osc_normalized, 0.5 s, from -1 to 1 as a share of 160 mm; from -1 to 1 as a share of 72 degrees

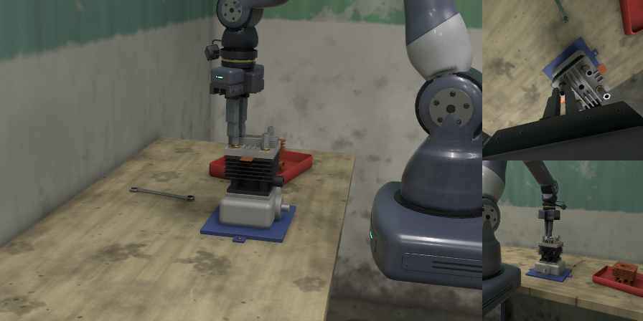R 440 -80 953, 1 -1 -100, -41 -91 0, 11. Base. Camera 203 1101 1238, 18 -94 -27, -98 -20 3

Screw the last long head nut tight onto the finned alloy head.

[0.000, 0.000, 0.000, 0.009, -0.003, -0.610, 1.00, 0.000, 0.000, 0.000]
